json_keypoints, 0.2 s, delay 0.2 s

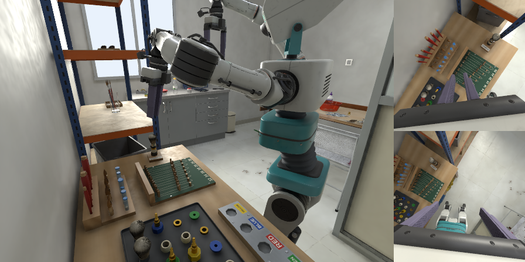R 440 -27 1338, 0 0 -100, 0 -100 0, 128. L 431 409 1130, 19 10 -98, 29 -96 -4, 25. Base. Camera -148 869 1316, 59 -73 -34, -78 -62 -2
{"right": {"points": [439.9, -27.5, 1457.7, 439.9, 46.7, 1337.8, 439.9, -101.3, 1337.7]}, "left": {"points": [408.3, 397.3, 1246.8, 438.0, 387.8, 1128.7, 424.7, 431.1, 1130.6]}, "base": [0.0, 0.0, 0.000]}

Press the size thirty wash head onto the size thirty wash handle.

{"right": {"points": [439.6, -27.8, 1457.8, 439.6, 46.3, 1337.8, 439.6, -101.7, 1337.7]}, "left": {"points": [422.5, 460.3, 1179.6, 463.2, 459.8, 1064.4, 444.6, 501.2, 1066.6]}}
